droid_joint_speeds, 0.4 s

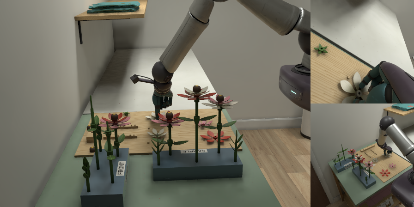R joints -1 61 -19 87 -40 33 122, 566 -219 26, 7 -1 -100, -7 -100 0, 14, tips 15 26 125, 15 67 127, 7 43 74, -10 40 65, -21 39 59. Torso joints 711. Base. Camera 572 1075 532, 0 -94 -33, -100 1 -4

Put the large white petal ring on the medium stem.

[0.02, -0.34, 0.03, 0.10, 0.06, 0.18, -0.22, 1.00, 0.000, 0.002, 0.000, 0.000, 0.000, 0.000, 0.000, 0.000, -0.007, 0.000, 0.000, -0.008, 0.000, 0.001, -0.007, 0.000, 0.000, 0.000, 0.000]
